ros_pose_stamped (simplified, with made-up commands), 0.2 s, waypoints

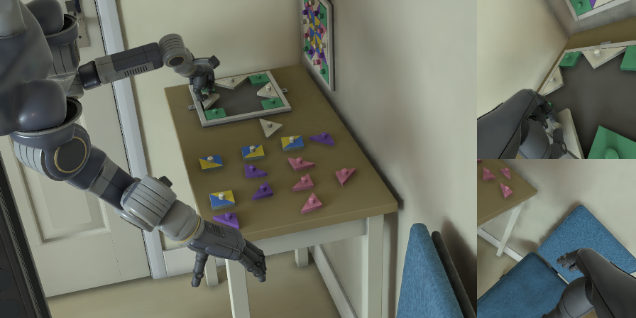R 342 -318 92, 0 0 -100, 100 0 0, 96, tips 15 -12 123, 21 106 124, 4 106 125, -13 107 122, -28 104 102. L 444 520 24, 2 3 -100, -57 -82 -4, 2, tips 18 -34 106, 18 -58 108, 6 -44 68, -10 -41 61, -22 -40 55. Base. Camera 227 -1346 1001, 13 83 -54, 97 -21 -9
right_pose: {position: {x: 0.3423, y: -0.3184, z: 0.0921}, orientation: {x: -0.707, y: -0.707, z: 0.001, w: 0.000}}
right_gripper: {position: 0.0960}
right_thumb: {thumb_x: 0.0149, thumb_y: -0.0120, thumb_z: 0.1231}
right_index: {index_x: 0.0211, index_y: 0.1056, index_z: 0.1242}
right_middle: {middle_x: 0.0040, middle_y: 0.1063, middle_z: 0.1253}
right_ring: {ring_x: -0.0125, ring_y: 0.1067, ring_z: 0.1216}
right_little: {little_x: -0.0281, little_y: 0.1044, little_z: 0.1022}
left_pose: {position: {x: 0.4444, y: 0.5205, z: 0.0239}, orientation: {x: -0.954, y: 0.300, z: -0.007, w: 0.018}}
left_gripper: {position: 0.0023}
left_thumb: {thumb_x: 0.0180, thumb_y: -0.0335, thumb_z: 0.1061}
left_index: {index_x: 0.0183, index_y: -0.0578, index_z: 0.1079}
left_middle: {middle_x: 0.0063, middle_y: -0.0438, middle_z: 0.0683}
left_ring: {ring_x: -0.0099, ring_y: -0.0413, ring_z: 0.0609}
left_little: {little_x: -0.0216, little_y: -0.0405, little_z: 0.0552}
base: {forward: 0.0000, left: 0.0000, turn_left: 0.000}

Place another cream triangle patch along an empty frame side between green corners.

right_pose: {position: {x: 0.3423, y: -0.3184, z: 0.0920}, orientation: {x: -0.707, y: -0.707, z: 0.001, w: 0.000}}
left_pose: {position: {x: 0.4440, y: 0.5207, z: 0.0174}, orientation: {x: -0.954, y: 0.300, z: -0.006, w: 0.019}}
left_gripper: {position: 0.0000}
left_thumb: {thumb_x: 0.0179, thumb_y: -0.0342, thumb_z: 0.1054}
left_index: {index_x: 0.0186, index_y: -0.0552, index_z: 0.1067}
left_middle: {middle_x: 0.0062, middle_y: -0.0439, middle_z: 0.0688}
left_ring: {ring_x: -0.0100, ring_y: -0.0413, ring_z: 0.0610}
left_little: {little_x: -0.0214, little_y: -0.0400, little_z: 0.0556}
